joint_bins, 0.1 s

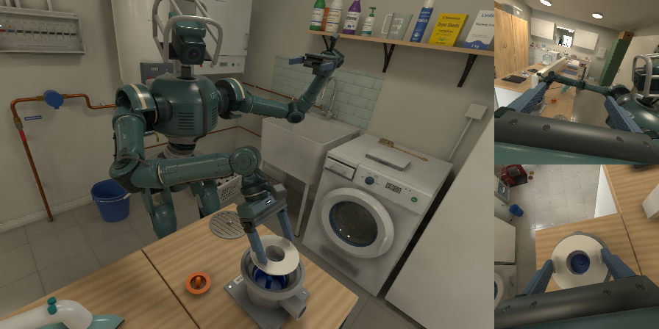R joints 76 26 -58 71 -131 81 35, 685 -179 162, 57 2 -82, 3 -100 -1, 89. L joints 70 53 -9 92 -42 85 -26, 390 249 499, 6 -100 -7, -100 -6 -1, 110. Torso joints 419. Base. Camera 905 -549 595, -59 65 -48, 69 72 11

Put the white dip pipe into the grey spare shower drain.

127 127 127 126 126 127 130 183 128 128 128 128 128 128 128 255 128 128 128 128
